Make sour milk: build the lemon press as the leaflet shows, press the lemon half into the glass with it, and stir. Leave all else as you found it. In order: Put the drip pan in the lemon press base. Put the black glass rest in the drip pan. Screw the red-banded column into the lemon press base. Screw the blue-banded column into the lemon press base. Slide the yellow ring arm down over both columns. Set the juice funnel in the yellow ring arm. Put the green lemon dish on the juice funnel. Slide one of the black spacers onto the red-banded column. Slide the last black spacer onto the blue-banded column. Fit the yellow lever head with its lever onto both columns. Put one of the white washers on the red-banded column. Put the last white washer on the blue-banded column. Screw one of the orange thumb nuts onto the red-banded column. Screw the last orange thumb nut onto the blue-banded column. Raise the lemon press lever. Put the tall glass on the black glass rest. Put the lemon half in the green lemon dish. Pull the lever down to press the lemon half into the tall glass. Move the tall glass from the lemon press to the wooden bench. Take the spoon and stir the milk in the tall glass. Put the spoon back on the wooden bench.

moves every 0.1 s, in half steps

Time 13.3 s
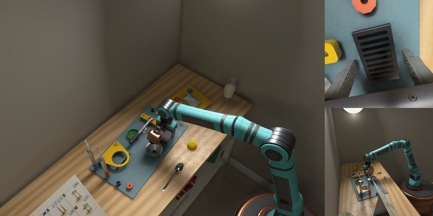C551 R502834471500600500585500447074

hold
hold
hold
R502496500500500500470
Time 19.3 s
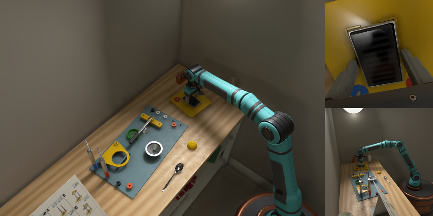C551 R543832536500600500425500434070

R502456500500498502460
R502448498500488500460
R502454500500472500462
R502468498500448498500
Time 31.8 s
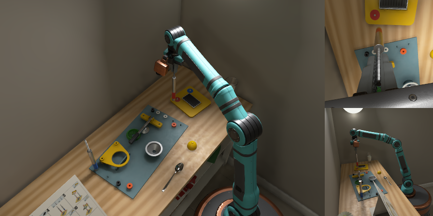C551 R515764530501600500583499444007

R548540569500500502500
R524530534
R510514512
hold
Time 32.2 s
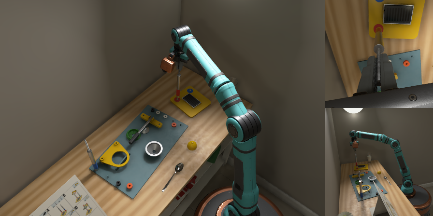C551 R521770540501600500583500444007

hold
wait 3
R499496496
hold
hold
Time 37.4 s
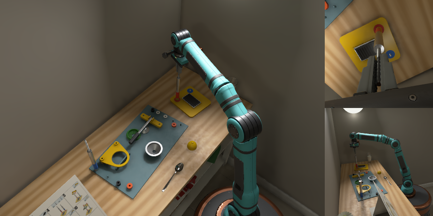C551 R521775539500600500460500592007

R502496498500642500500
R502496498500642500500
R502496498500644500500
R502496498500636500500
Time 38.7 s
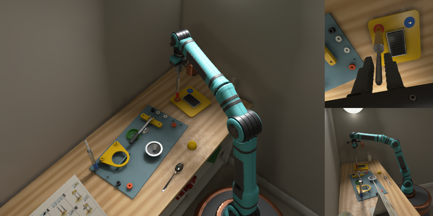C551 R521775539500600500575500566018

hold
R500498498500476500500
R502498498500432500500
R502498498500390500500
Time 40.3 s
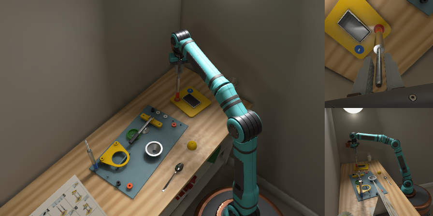C551 R521776539500600500403500474018

R502498498500356500500
R500498498500356500500
R500498498500356500500
R502498498500356500500
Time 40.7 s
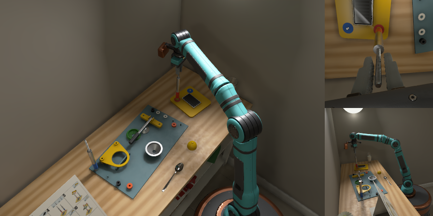C551 R521776539500600500455500411018

R502498500500358500500
R502496498500358500500
R500496498500358500500
R500498498500356500500
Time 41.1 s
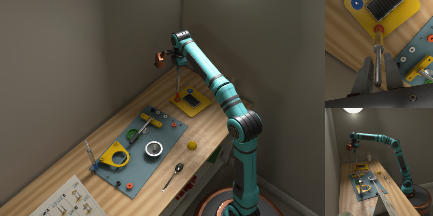C551 R521776539500600500535500406018

R502498498500356500500
R502498500498356500500
R502498500500356500500
R500498500500356500500
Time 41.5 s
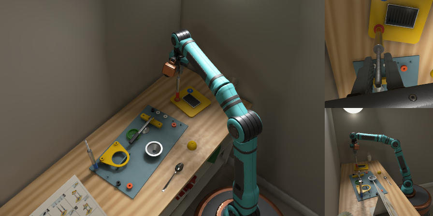C551 R521776540500600500593501463018

R500498498500358500500
R502496498500382498500
R502498498500426498500
hold
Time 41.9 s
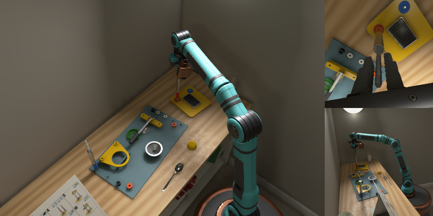C551 R521776539500600500597500524018

hold
hold
hold
R502496498500500500482
hold
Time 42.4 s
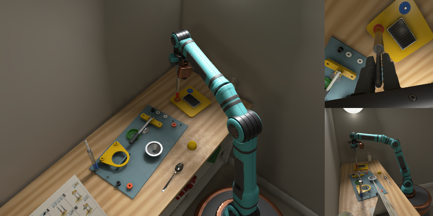C551 R521776539500600500597500526007

hold
hold
R502496498500508500500
R502498498500546500500
R502498498500592500500
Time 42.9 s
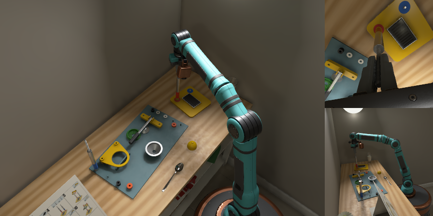C551 R521776539500600500598500519007

R502498498500626500500
R502498498500638500500
R502498498500642500500
R502498498500642500500
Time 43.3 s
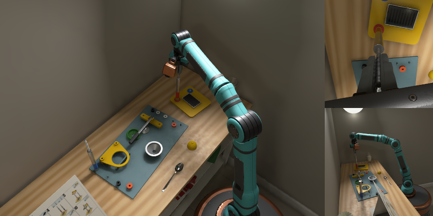C551 R521776539500600500585500447007

R502498498500644500500
R502498498500644500500
R502498498500644500500
R502498498500644500500
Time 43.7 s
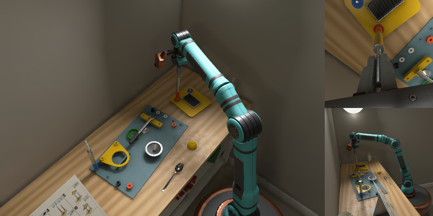C551 R521776539500600500518500402007

R502498498500644500500
R501498496500644500500
R501498496500642500500
R501498496500642500500
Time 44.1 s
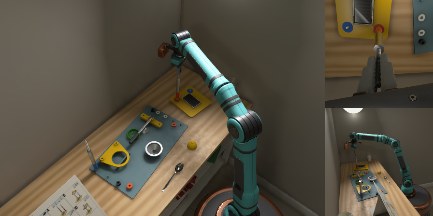C551 R521776539500600500439500421007

R502498498500642500500
R502498498500644500500
R500498498500644500500
R500498498500644500500
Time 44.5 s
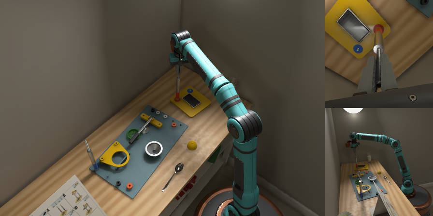C551 R521776539500600500400500491007

R500498498500644500500
R500498498500644500500
R500498498500644500500
R500498498500642500500
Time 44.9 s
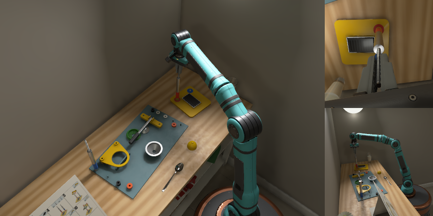C551 R521776539500600500427500568007

R502498498500642500500
R502498498500642500500
R502498498500644500500
R500498498500644500500
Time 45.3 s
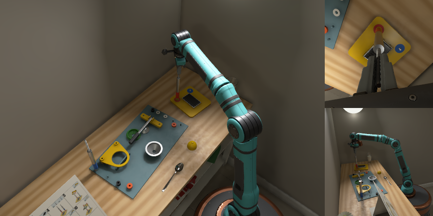C551 R521777539500600500500500600007

R500498498500644500500
R502498498500636500500
R502498498500598500500
hold
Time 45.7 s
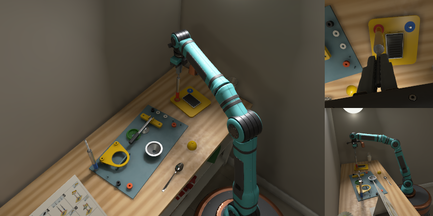C551 R521777539500600500570500571007

hold
hold
hold
R500498498500500500511
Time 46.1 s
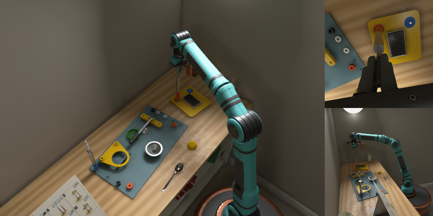C551 R521777539500600500575500566007

hold
hold
R502496498
R502496498500492500500
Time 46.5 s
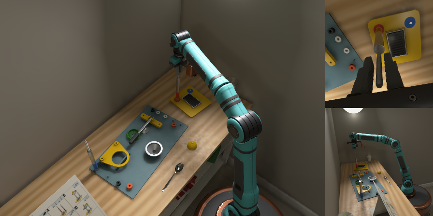C551 R521777539500600500575500566018

R502496498500454500500
R502496498500410500500
R502498498500376502500
R502498498500362502500
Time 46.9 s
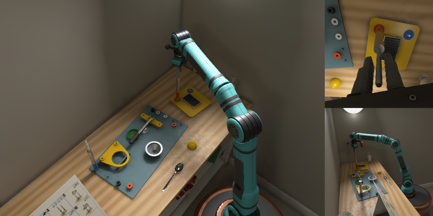C551 R521776539500600500534501594018

R502498498502356500500
R500496498502356500500
R500496498502356500500
R500496498500356500500
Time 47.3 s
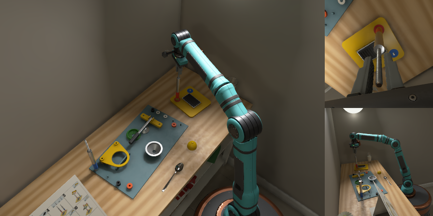C551 R521776539500600500453500588018

R502496498502356500500
R502496498502356500500
R502496498502358500500
R502498498500358500500
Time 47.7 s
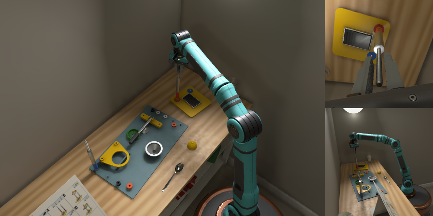C551 R521776539500600500403500525018

R500498498500356500500
R502498498500356500500
R502496498500356500500
R502496498500358500500
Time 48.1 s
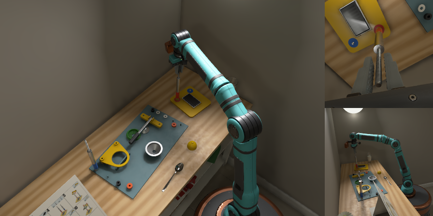C551 R521776539500600500416500445018

R502496498500356500500
R500498498500356502500
R502498498500356500500
R502498498500358500500
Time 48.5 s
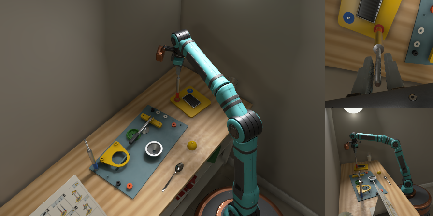C551 R521776539500600500485500401018

R502498498500358500500
R500498498500356500500
R500498500500356500500
R500498500500356500500
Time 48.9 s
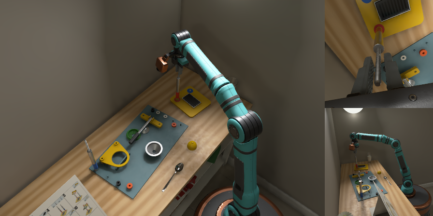C551 R521776539500600501563501422018

R502498500500358498500
R502496498500356498500
R502496498500356498500
R502496498500364500500
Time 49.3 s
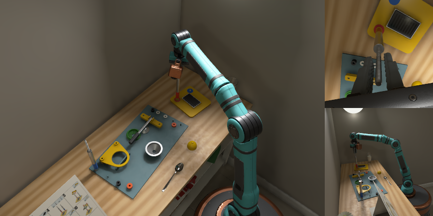C551 R521776539500600500600500494018

R502498498500404500500
R502498498500448500500
hold
R500498498
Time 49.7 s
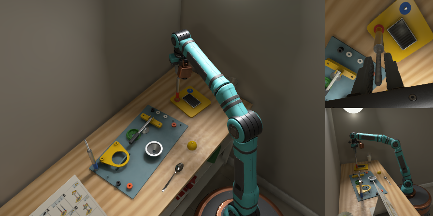C551 R521776539500600500596500526018

hold
hold
R502498498500500500482
hold
hold
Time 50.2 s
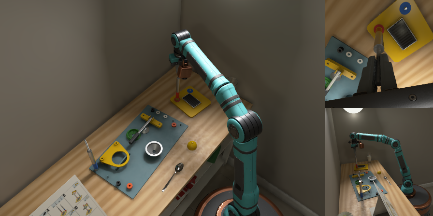C551 R521776539500600500596500526007

hold
R500496498500526500500
R500496498500570500500
R500496498500612500500
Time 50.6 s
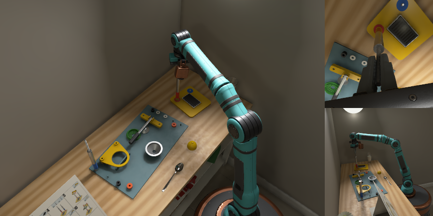C551 R521776539500600500600500505007

R502498498500634500500
R502498498500624500500
R502496498500596500500
R502496498500568500500
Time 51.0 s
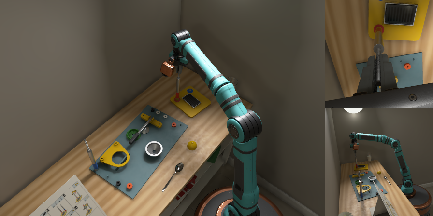C551 R521776539500600500581500442007

R502496498500552500500
R502496498500548500500
R502496498500548500500
R502496498500562500500
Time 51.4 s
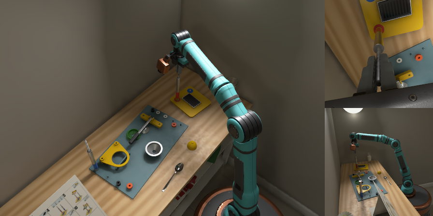C551 R521776539500600500561500421007

R502496498500590500500
R502496498500618500500
R502496498500634500500
R502496498500642500500
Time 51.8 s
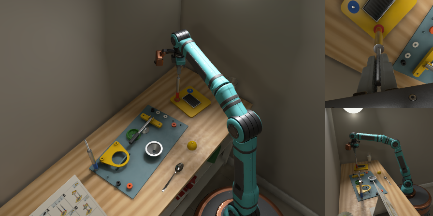C551 R521776539500600500500500400007

R502498498500642500500
R502498498500630500500
R502496498500600500500
R502496498500572500500
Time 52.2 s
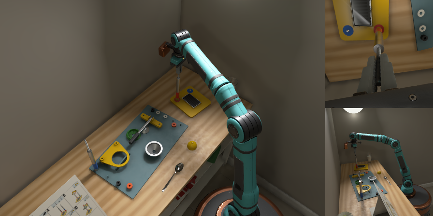C551 R521776540500600500435500424007

R502496498500554500500
R501496496500548500500
R501496496500546500500
R501496496500558500500
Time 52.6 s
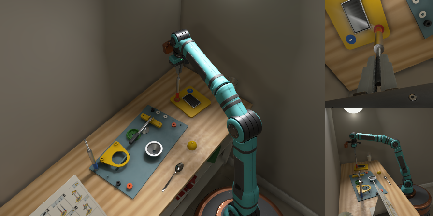C551 R521776540500600500416500446007

R502496498500586500500
R502498498500616500500
R502496498500634500500
R501496496500642500500
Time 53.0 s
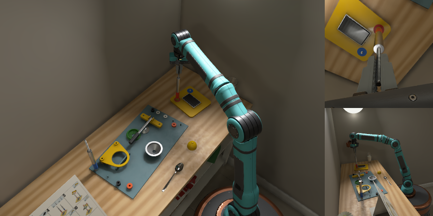C551 R521776540500600500400500508007

R501496496500644500500
R501496496500632500500
R499496496500604500500
R500496498500574500500
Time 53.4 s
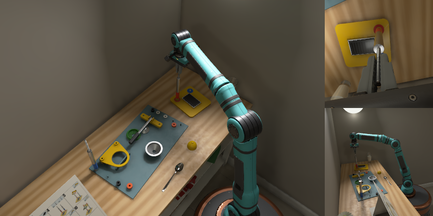C551 R521776539500600500430500571007

R500496498500554500500
R500496498500548500500
R500496498500546500500
R499496496500556500500
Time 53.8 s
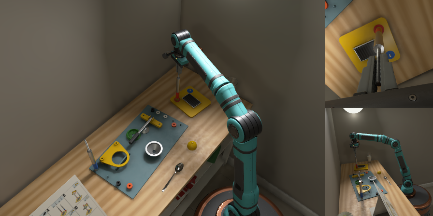C551 R521776540500600500453500588007

R499496496500584500500
R499496496500614500500
R500498498500634500500
R500498498500640500500
